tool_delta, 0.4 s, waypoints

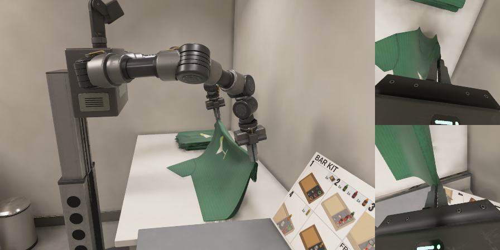R 251 409 950, 20 98 3, 97 -20 11, 4. L 182 410 1574, 20 98 3, 97 -20 10, 5. Base. Camera 1470, 0 27 96, 100 2 0

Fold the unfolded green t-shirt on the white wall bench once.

R500525456476500500502 L501524456477500500495 B500500500
